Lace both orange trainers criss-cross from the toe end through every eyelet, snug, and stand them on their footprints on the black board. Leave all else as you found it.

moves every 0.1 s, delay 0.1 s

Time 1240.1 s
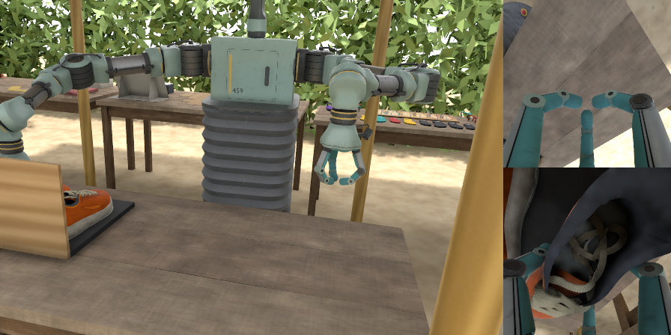C518 R342620516500600500401500517095t500435647i538529648m456531648e366534577 L553584484500600500588500453016t500516632i514492632m486492632e610527525

R501499502t500491499i526510497m480507498
Rt500495499i510504498m491502499
Ri502501500m498499500
Rt500501500i498499500
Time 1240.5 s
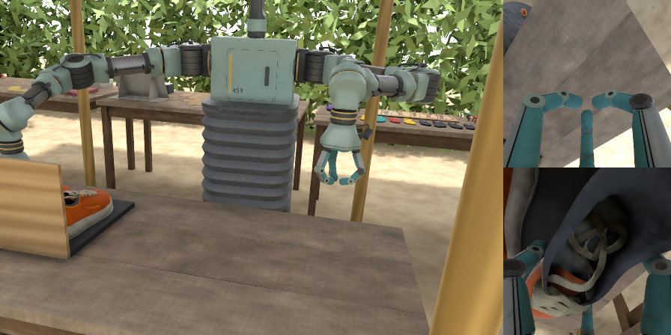C518 R342620516500600500401500517133t500426646i565537646m435538647e366534577 L553584484500600500588500453016t500516632i514492632m486492632e610527525

hold
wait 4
R502498501
R503497501
hold
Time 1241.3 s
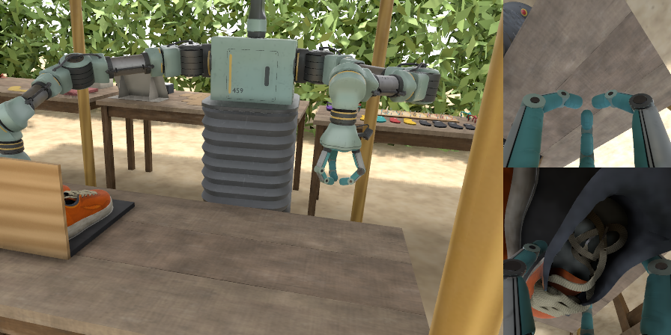C518 R342620516500600500401500517130t500427646i564537646m436537647e366534578 L553584484500600500588500453016t500516632i514492632m486492632e610527525

hold
hold
R501487501t500497500i502501500m498501500
R501475501
R501458501
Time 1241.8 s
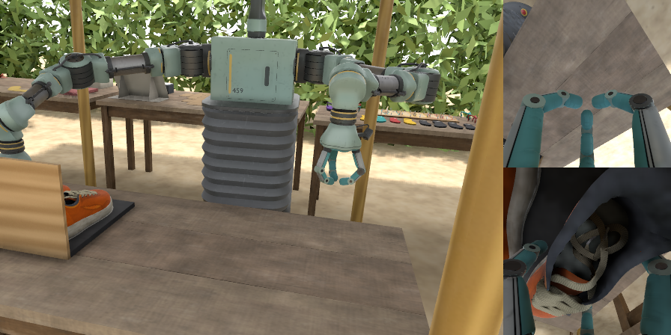C518 R343619516500600500401500516132t500427646i564537646m436537647e366534578 L553584484500600500588500453016t500516632i514492632m486492632e610527525

R502448501
R502440501
R503438504
R507443512500498500500
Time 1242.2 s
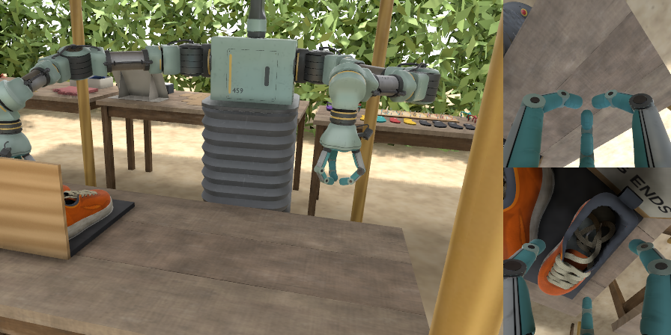C518 R343604516500600500401500517135t500424646i566538646m434538647e364527582 L553584484500600500588500453016t500516632i514492632m486492632e610527525

R514451524500496500500
R522462539501494500500
R529469551501492500500
R533474558501491500500
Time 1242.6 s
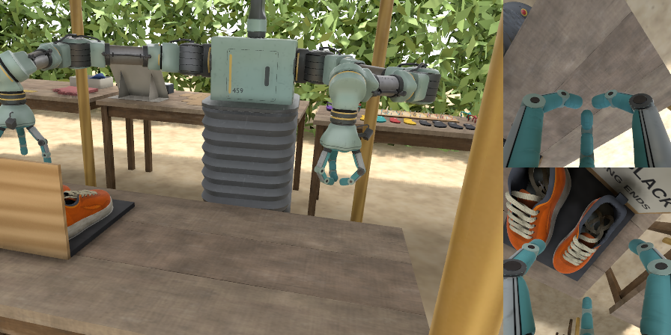C518 R346587522500600499401500513135t500424646i566538646m434538647e361521592 L553584483500600500588500453016t500516632i514492632m486492632e610527525

R535476560500490499500
R535477560500490499500
R535478560501490499500
R535478560501490500500
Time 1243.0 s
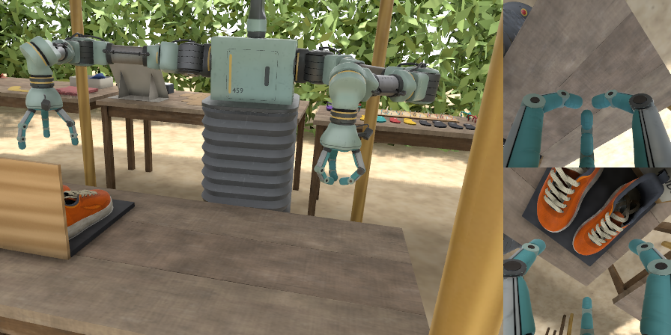C518 R357578541500600499400500502135t500424646i566538646m434538647e358522612 L553584484500600500588500453016t500516632i514492632m486492632e610527525

R533479557501491500500
R524484541
R513491523501497499500
hold
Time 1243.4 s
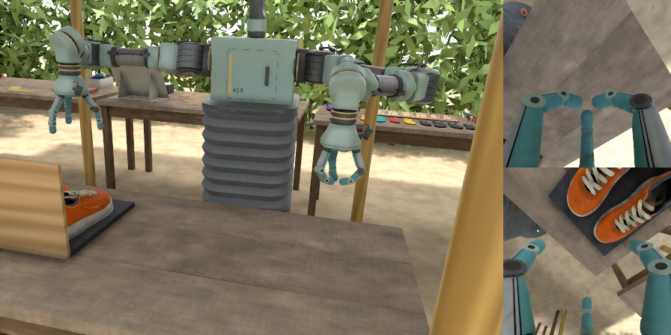C518 R368572559499600499400499492135t500424646i566538646m434538647e359526629 L553584484500600500588500453016t500516632i514492632m486492632e610528525

hold
hold
hold
hold
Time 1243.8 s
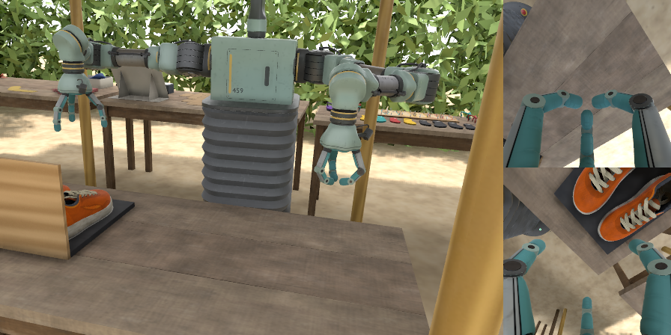C518 R369571561500600500400500491135t500424646i566538646m434538647e359526630 L553584483500600500588500453016t500516632i514492632m486492632e610528525

hold
hold
hold
hold
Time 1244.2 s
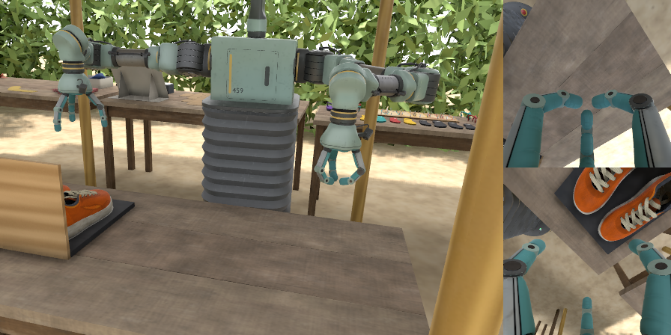C518 R369571561500600500400500491135t500424646i566538646m434538647e359526630 L553584484500600499588500452016t500516632i514492632m486492632e610528525

hold
hold
hold
hold
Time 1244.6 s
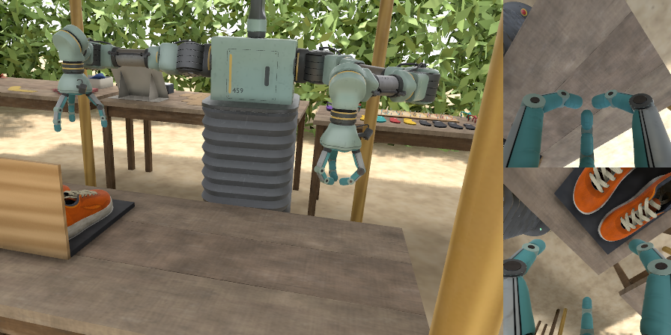C518 R369571561500600500400500491135t500424646i566538646m434538647e359526630 L553584484500600500588500453016t500516632i514492632m486492632e610528525

hold
hold
hold
hold
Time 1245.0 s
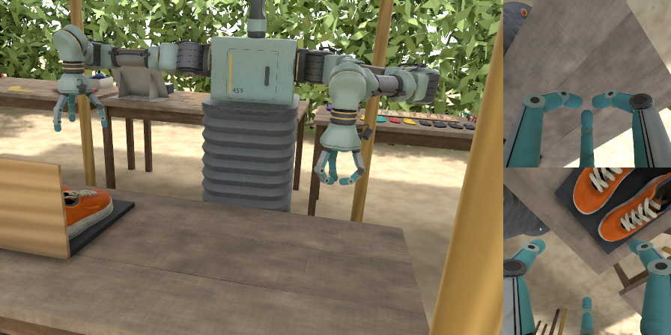C518 R369571561500600500400500491135t500424646i566538646m434538647e359526630 L553584484500600500588500453016t500516632i514492632m486492632e610528525

done
